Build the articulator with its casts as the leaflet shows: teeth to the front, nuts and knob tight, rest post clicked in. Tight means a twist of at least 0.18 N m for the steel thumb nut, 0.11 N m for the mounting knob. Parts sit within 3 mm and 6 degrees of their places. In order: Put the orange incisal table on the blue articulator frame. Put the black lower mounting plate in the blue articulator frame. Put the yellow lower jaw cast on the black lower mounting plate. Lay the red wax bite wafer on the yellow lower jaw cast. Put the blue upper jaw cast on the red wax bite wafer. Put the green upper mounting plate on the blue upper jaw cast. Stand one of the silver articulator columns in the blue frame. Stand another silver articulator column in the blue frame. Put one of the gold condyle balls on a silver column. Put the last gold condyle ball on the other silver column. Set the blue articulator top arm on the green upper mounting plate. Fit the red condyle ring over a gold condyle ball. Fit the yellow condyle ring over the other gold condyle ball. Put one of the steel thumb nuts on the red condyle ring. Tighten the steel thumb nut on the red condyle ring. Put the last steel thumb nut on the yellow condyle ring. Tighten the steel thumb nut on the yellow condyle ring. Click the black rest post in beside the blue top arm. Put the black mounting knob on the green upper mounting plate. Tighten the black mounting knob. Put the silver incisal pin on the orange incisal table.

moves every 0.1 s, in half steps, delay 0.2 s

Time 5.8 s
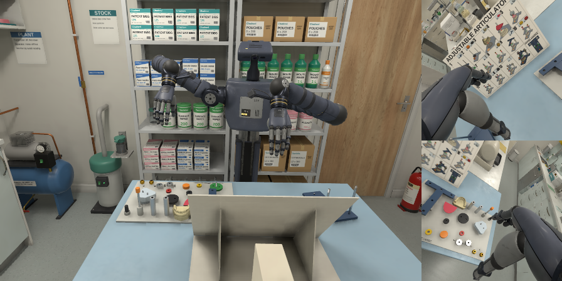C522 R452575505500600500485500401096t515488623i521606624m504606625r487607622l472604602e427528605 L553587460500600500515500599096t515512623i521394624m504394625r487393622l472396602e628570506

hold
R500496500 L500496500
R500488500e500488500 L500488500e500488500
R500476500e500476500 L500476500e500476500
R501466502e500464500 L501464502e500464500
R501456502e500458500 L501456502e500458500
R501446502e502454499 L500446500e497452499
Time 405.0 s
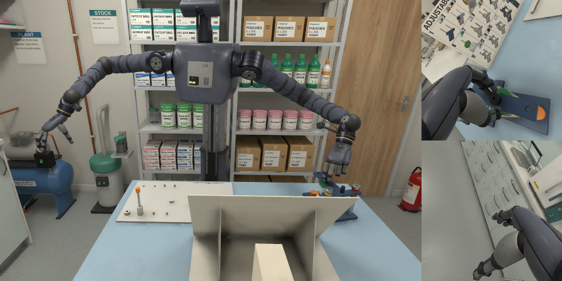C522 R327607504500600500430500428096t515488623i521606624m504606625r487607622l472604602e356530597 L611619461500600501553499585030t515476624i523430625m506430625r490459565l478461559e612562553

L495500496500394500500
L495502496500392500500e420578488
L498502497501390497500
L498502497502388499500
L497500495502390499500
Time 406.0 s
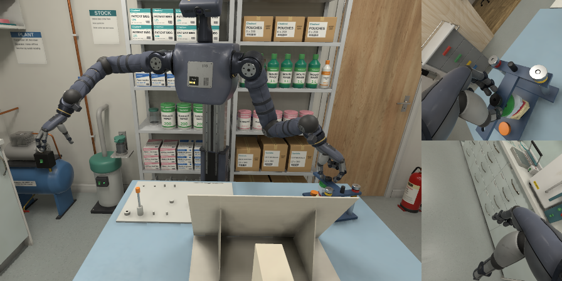C522 R327607504500600500430500428096t515488623i521606624m504606625r487607622l472604602e356530597 L611619460499600499406500535030t515476624i523430625m506430625r490459565l478461560e573599545

hold
Lt500498500i500502500m500503500
L498500497501502502500t500490500i500510500m500511500
L497500495t500489500i500511500m500511500
L498500497500502500500t500498500i500501500m500501499
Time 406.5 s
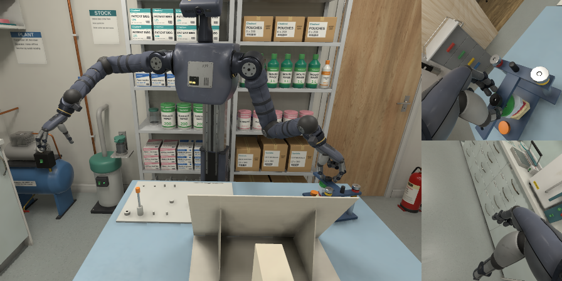C522 R327607504500600500430500428096t515488623i521606624m504606625r487607622l472604602e356530597 L611619461500600500406500533027t515474624i523432625m506432626r490459565l478461560e572599543

L499500498500502500500t501492497i499501498m500502497r500500499l501500499
L499500498500504500500t502485494i499505497m500506496r500500497l501500497
Lt502481493i499508497m500509496
L502494499500504500500t502483495i499508498r500500497l501500497
L502490499500504500500t502483495i499509498r500500497l501499497
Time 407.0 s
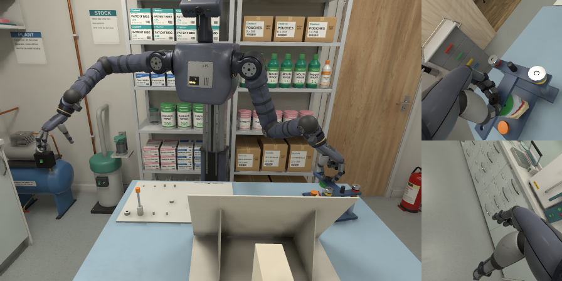C522 R327607504500600500430500428096t515488623i521606624m504606625r487607622l472604602e356530597 L610619460500600500406499535018t515469624i523436625m506437625r490459563l479461558e572599543

L502490499500514500500
L503492501500526500500r500500497l500500498
L503492501497556499500t502482494m499508497l500500498
L503492501497588499500r500499497e561454573
L503492501498606501500e581434575
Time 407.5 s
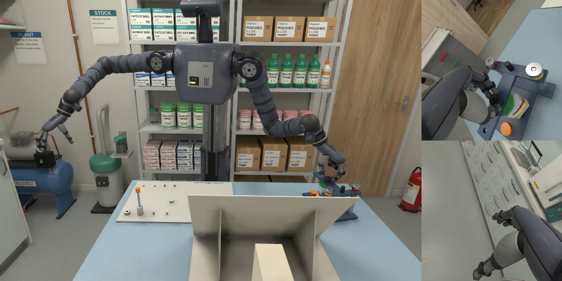C522 R327607504500600500430500428096t515488623i521606624m504606625r487607622l472604602e356530597 L611619460499600501413499549017t515470624i524437625m506438624r490459559l479461554e574598545

L503494501498610501500m500506498l500499499
L500494500498610501500t501480493i499510497m500508497r499499499
L500492500498610501500e584418515
L500492500497610502500e573430486
L500492500497610502500t501481494i498510497r500499499l500499499e560446461
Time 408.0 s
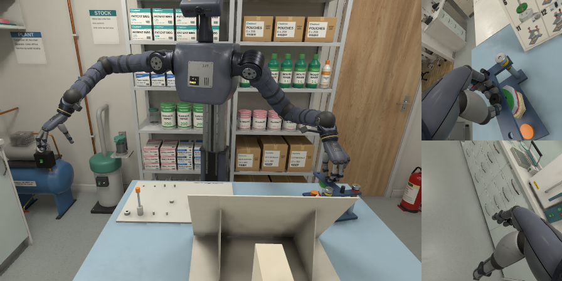C522 R327607504500600500430500428096t515488623i521606624m504606625r487607622l472604602e356530597 L611619460500600502490498600017t516469624i524436625m506438625r490458557l479459552e594582561

L500492500498610501500e550458437
L498492501499612503500
L498492501499612503500
L498492501499610503500
L498492501498610501500
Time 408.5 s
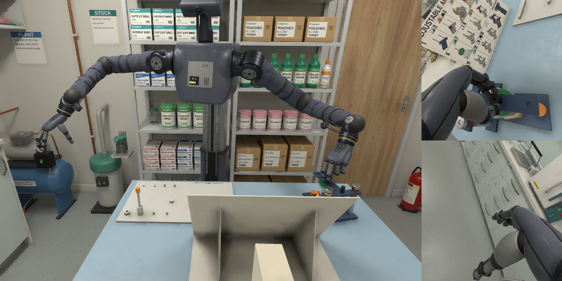C522 R327607504500600500430500428096t515488623i521606624m504606625r487607622l472604602e356530597 L611619460500600501572499569017t515469624i524436625m505438625r490457556l478458551e609568549

L498492501500610500500
L498492501500610500500
L498492501500608500500e508450413
L499492503500588500500e507448435
L499492503500560500500e505458455
